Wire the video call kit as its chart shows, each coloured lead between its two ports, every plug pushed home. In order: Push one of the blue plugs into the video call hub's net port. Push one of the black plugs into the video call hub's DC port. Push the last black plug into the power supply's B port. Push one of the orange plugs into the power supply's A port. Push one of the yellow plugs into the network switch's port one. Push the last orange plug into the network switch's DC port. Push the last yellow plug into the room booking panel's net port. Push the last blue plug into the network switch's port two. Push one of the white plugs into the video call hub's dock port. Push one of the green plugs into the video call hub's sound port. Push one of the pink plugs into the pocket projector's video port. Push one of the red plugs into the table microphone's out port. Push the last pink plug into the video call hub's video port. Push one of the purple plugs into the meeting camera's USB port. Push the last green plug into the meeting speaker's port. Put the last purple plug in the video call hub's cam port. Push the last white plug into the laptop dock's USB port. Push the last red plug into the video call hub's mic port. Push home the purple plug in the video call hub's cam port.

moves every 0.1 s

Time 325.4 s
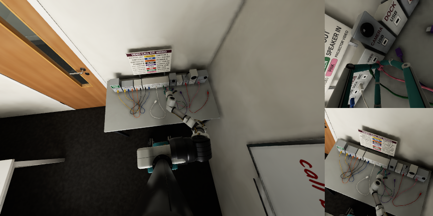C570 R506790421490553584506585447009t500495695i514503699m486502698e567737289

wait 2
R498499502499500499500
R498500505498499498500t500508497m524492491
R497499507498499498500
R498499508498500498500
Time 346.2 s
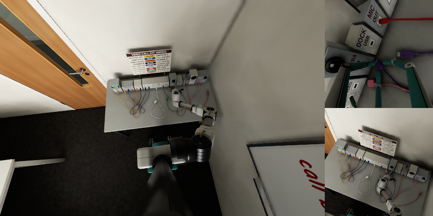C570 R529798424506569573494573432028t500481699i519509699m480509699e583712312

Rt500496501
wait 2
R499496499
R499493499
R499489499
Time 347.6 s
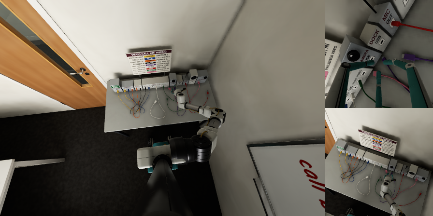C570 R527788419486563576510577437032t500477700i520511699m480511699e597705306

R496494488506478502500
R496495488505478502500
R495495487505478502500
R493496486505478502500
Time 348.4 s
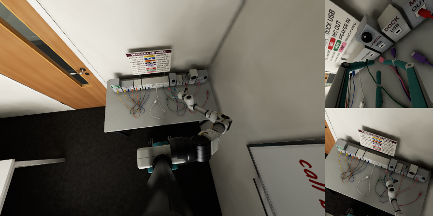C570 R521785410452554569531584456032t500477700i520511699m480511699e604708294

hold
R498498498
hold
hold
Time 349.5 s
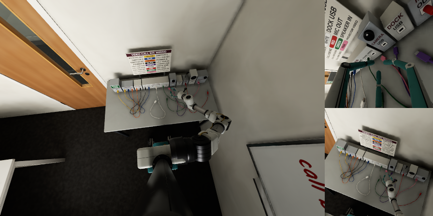C570 R519785410450553568532585457032t500477700i520511699m480511699e602708296

R479515535497515498500
R482521528498511498500
R489525519
R494525509
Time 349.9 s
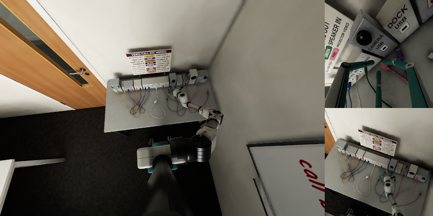C570 R514792422461556573526583450032t500477700i520511699m480511699e591711305

R497520504
R499512501
hold
hold
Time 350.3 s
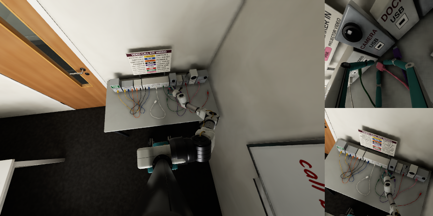C570 R513798423461556573526583450032t500477700i520510699m480510699e587716304

Rm500501501
Ri500502501
Rm500502501
R499499499t500506500i496499500m504499500
R498501499t500511500i491496500m509496500
Rt500503499i495498499m506498499
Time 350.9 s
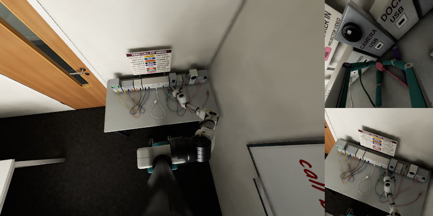C570 R513798423462556573526583450023t500483700i516509699m483508700e586716304

Rt500507497i488494496m512494496
R499499499t500511495i480490492m520491492
Rt500516494i476488490m524488490
hold
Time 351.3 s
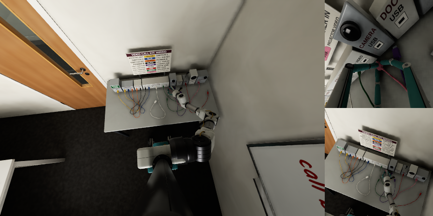C570 R513799423462556573526583450011t500494695i514503698m485503698e586717303

hold
R499492499t500509496i473490488m528490488
R499486499t500513494i468487484m533487484
R500480499i467487484m534487483
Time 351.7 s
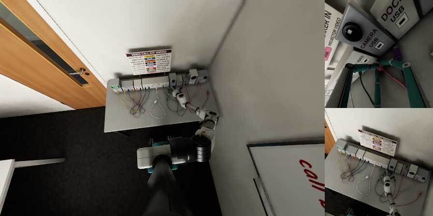C570 R513797423462556573526583450010t500495694i514503698m486502698e587716304

R499476498500501500500t500513495i466487484m535487483
R497471495500503500500t500513495i465486483m536487482
R493467491500506500500m537487482
R489470484500512500500i464486483
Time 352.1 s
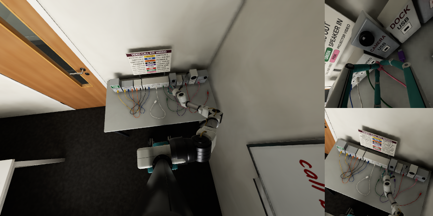C570 R512788422464556575525583450009t500496694i514503698m486502698e592708307

R485477478500517500500
R481489476500521500500
R479501478500521500500
R482511492500518500500i465487483m537488482
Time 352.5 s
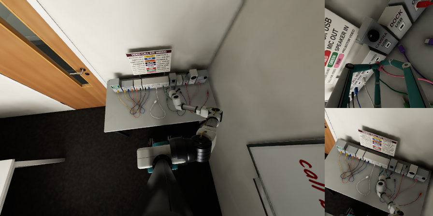C570 R508784416480556580513583445009t500496694i514503698m486502698e590709309

R486515507500513499500
R491515516500508499500t500512495
R494512516i464487483
R497507510
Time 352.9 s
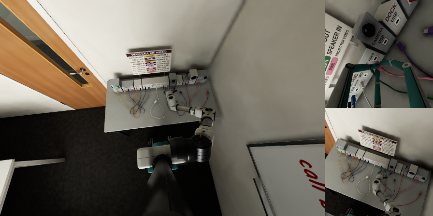C570 R506789419490556582507583444009t500496694i514503698m486502698e581714311

hold
Rm538488482
Rm538489482
Ri464488483
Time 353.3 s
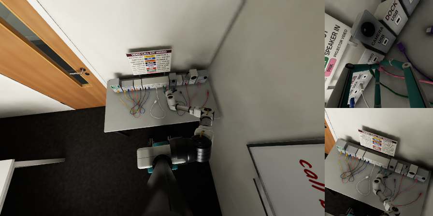C570 R505790421490556582507583444009t500496694i514503698m486503698e579715311

Rt500512496
hold
Rt500511496
hold
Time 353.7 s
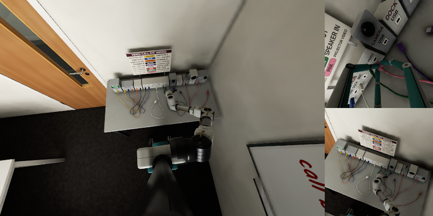C570 R505790421490556582507583444009t500496694i514503698m486503698e579715311

Ri464489483m537490483
Rt500510496
hold
Ri464489484
hold
Rt500509497i464490484
Rm537491483
R499498501499504500500m536491483
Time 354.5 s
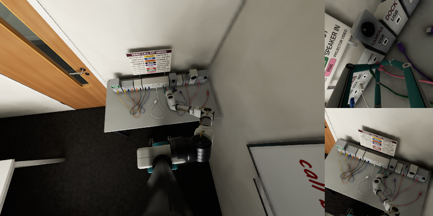C570 R506790421490556582507583444009t500496695i514503698m486503698e579715311

R498499504498510500500i465490485m536491484
R497499506497512500500t500508497i466491485
R496499506m535492484
R498498506t500507497
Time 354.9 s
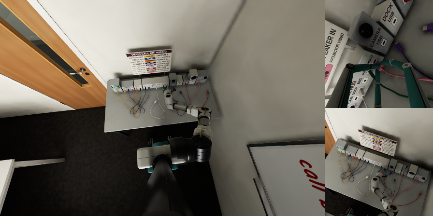C570 R506790423499559581501581441009t500496695i514503698m486503698e575716313

R498498506
R499498507t500507498
R498498508i465491484
R498498506m536491484
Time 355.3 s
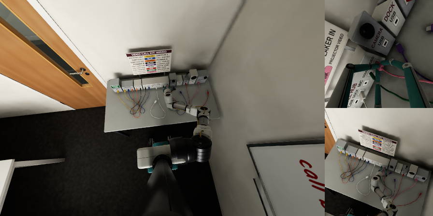C570 R506790425499559581501581441009t500496695i514504698m486504698e573716314

R498498504i466491485m535492484
Rt500505498i467491486m534492485
hold
Ri467491486
Rt500504499i467492486
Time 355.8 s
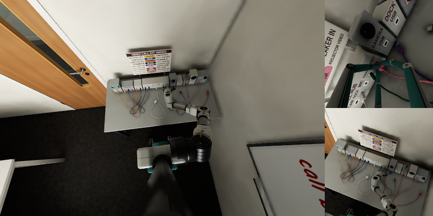C570 R505790426499559581500581441009t500497694i514504698m486505698e572716315

Rm533492485
R499499503
R499499504
Rt500512495i469485486m531485486
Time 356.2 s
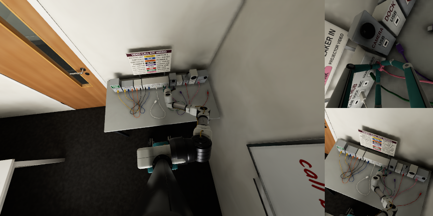C570 R505791426499559581501581441009t500497695i514505698m486505698e572716315

R498498504
Rm532485486
hold
Rt500510496
hold
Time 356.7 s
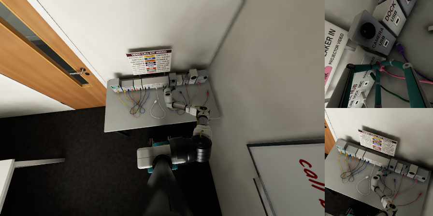C570 R505791427499559581501581441008t500498694i514505698m486505698e571716315

R499499504
hold
R499498505
hold
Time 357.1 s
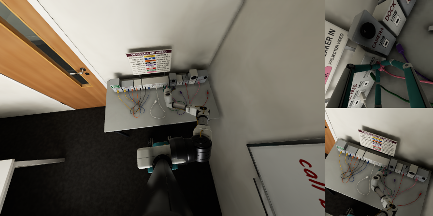C570 R505791427499559581501581441008t500498694i514505698m486505698e571716316

hold
hold
R499499506
R498499507
hold
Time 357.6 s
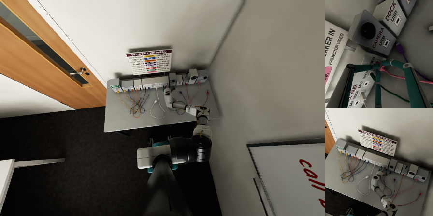C569 R505791427499559581501581441008t500499694i514505698m486505698e571716316

hold
hold
R499498507
R499498508
hold
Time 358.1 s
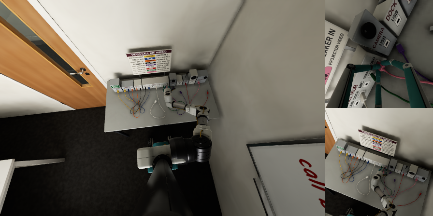C569 R505791428499559581501581441007t500499693i514505698m486506698e571716316

hold
Ri468485486
hold
hold
R500499502i469486487m531485487
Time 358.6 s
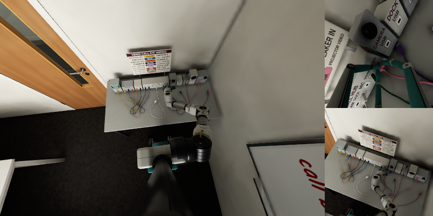C569 R505790428499559581501581441008t500499694i514504698m486506698e570715316

R500499500t500501500i478491492m521490492
R500499499t500487504i494501498m505499498
R500499497t500479506i505507501m495506501
R501497495t500479505i506508501m494507501
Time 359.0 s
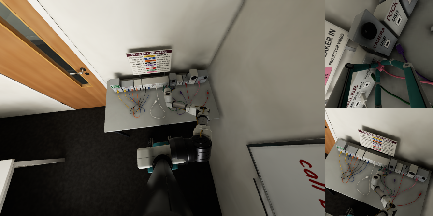C570 R505790428499559581500581441018t500487697i515506698m485506699e571715315

R501494492t500489502i506508501m494507501
R501488488t500493501i503504501m495506501
R502483484t500496501i501500501m496505501
R510485477500501500500t500500501i499499500m499500500
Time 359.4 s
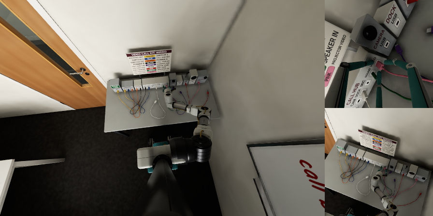C570 R506788424499559581500581441037t500475700i521513700m479514700e574715314

R521490471500503500500t500501500m501498500
R529495465500506500500
R531497464500508500500
R528498467500507500500m501499500
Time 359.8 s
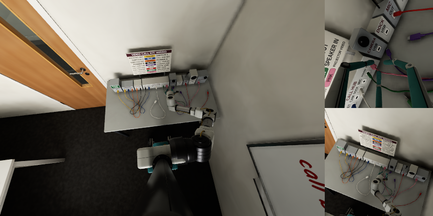C570 R514785414503559581497581441034t500477700i520512699m479512700e584714309

R524497473500505500500
R518498479
R513499484
R507499490
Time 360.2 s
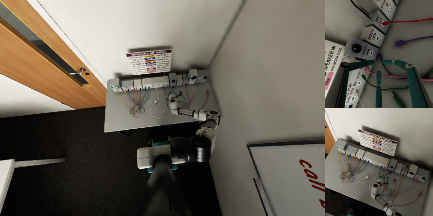C570 R521785406507559580494581441033t500477700i520512699m480511700e590714304

hold
hold
R500499499
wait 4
R500499499
hold
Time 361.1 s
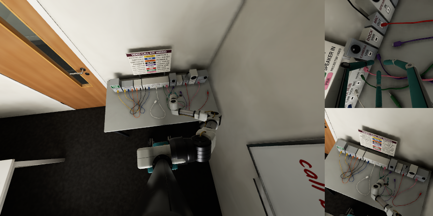C570 R522785405507559580494581441033t500477700i520512699m480511700e591713303

hold
R499499499
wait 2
R500500514t500501500i500499500m501500500
R501502530501500499500e489497514
R502507547
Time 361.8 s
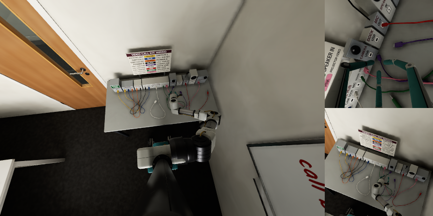C570 R523786409507559581495581441033t500477700i520511699m481511700e589713305

R502513553
R502521544
R501526529
R501526514
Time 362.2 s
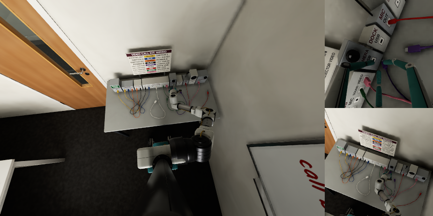C570 R524792424507558581495581442032t500477700i520511699m481511700e581714310

R500521505
R500512501
hold
hold
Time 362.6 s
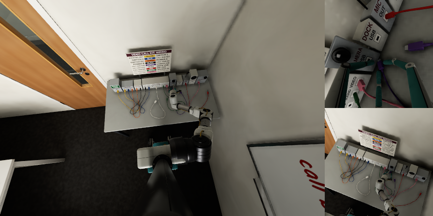C570 R524798426507558581495581442032t500477700i520511699m481510699e577717310

R500500499
Ri499501500m499501500
hold
R499500500t500506500i496499500m505498500
R499501501t500511500i491496500m510495500
R499502501t500511500i490495500m510496500
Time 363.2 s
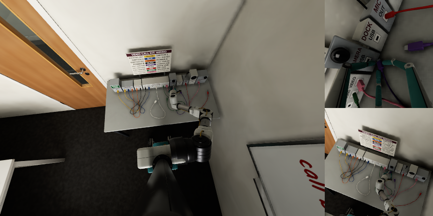C570 R524798426507559581495581442022t500483700i516508699m485508699e577717311

Rt500505498i494498498m506498498
Rt500511496i484493494m516493494
Rt500517494i475488490m525488490
Rt500517494i474487490m527487489
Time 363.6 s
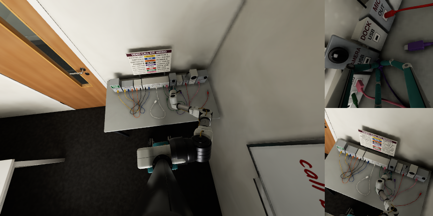C570 R524799426507559581495581442009t500495697i513504698m487504699e577717310

Ri474488490
Rt500511495m525489489
Rt500510496i476490490m524490490
Rt500509497i477490491m523491491
Rt500508497m522491491
R499497499
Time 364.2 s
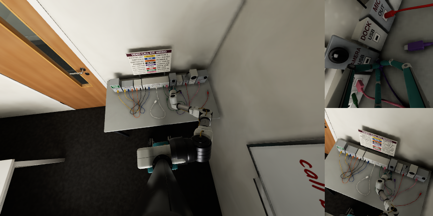C570 R524799426507558581495581442008t500496696i513504699m488503699e577717311

R499492498i478491492
R499486496t500508497m521491492
R499481493
R499479490500499500500i479491492m521492492
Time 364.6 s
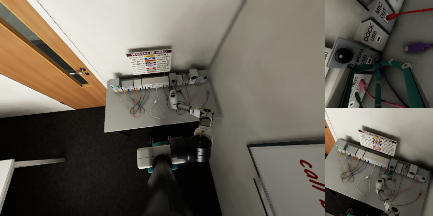C570 R524795425507558581495581442008t500496696i513504699m488503699e579716310

R501481489500493500500t500507497m520492492
R504485490500487500500i480492492
R506491494500484500500
R505495498500485500500
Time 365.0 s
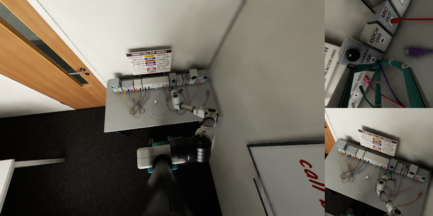C570 R524791423500559581500581441008t500496696i513504699m488503699e587712308

R502497500500490500500
Rt500508497i479491492m521492492
hold
R500499499500499500500
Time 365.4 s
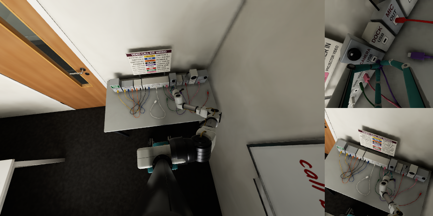C570 R524790423491559581507581442008t500496696i513504699m488504699e590710308

hold
hold
hold
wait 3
R500498500499495500500
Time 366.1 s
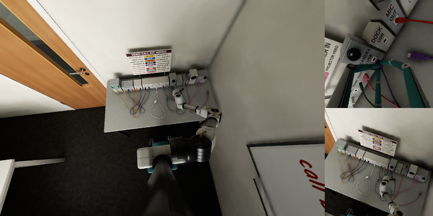C570 R524790423491559580507581442008t500496696i513503699m488504699e590709308

R501497501498489500500i479493492m520491492
R503496502498485500500
R502497502497483500500
R502497503497483501500
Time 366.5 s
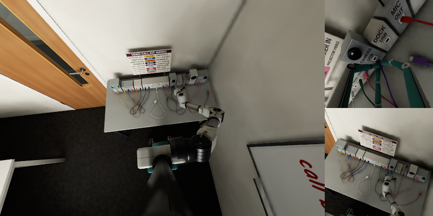C570 R525790423480561577515580441008t500496696i513504699m488503699e594706308

R501497503497484501500
R501497504498489500500
R500498504499494500500
R498498505
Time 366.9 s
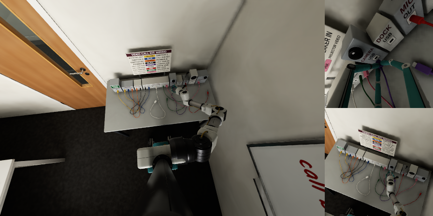C570 R524790425469562572523578442008t500496696i513504699m488503699e595702309

R498498505
R498498506
R499498507
hold
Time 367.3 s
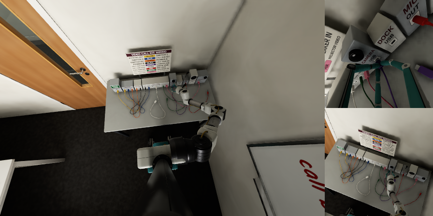C570 R524790427468562571523578442007t500497696i513505699m488503699e594701311

R498498504t500506498i480490492m521491492
hold
hold
R498498504
